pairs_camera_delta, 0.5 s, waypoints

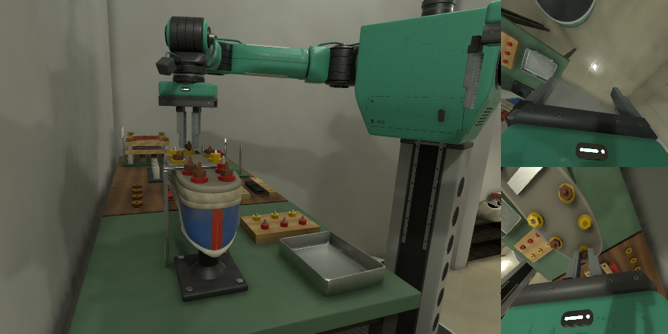R -129 -52 653, -4 98 20, -100 -5 7, 15. L 348 -82 391, -3 98 22, 69 18 -70, 110. Camera 286, 4 -98 -21

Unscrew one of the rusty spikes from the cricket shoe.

R: position x=+0 y=-1 z=+1 rotation rx=+2.9 ry=-67.2 rz=-14.2 grip=-15 | L: position x=+0 y=+0 z=+0
